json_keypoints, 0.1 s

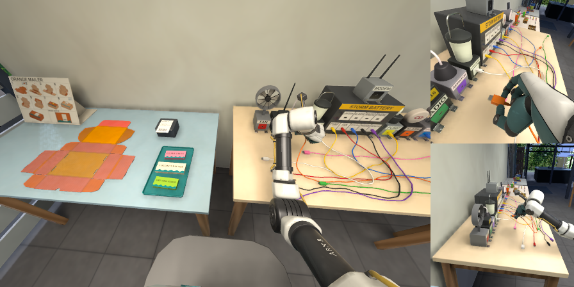R 598 -357 122, 47 0 -88, 0 -100 0, 6, tips 19 32 106, 19 61 108, 7 45 63, -10 43 56, -22 42 51. Base. Camera 95 3 582, 67 6 -74, 8 -100 -1
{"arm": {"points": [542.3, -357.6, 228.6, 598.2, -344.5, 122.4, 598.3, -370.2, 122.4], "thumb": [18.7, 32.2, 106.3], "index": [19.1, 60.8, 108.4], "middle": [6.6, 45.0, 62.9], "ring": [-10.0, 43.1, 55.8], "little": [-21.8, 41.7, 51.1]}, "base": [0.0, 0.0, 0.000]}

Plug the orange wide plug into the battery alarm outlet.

{"arm": {"points": [542.2, -356.8, 229.0, 598.0, -346.5, 122.9, 598.1, -366.5, 122.8], "thumb": [19.8, 42.2, 101.3], "index": [20.3, 50.8, 103.1], "middle": [6.6, 45.0, 62.8], "ring": [-10.2, 43.4, 55.5], "little": [-21.4, 41.5, 51.5]}, "base": [0.4, -1.9, 0.000]}
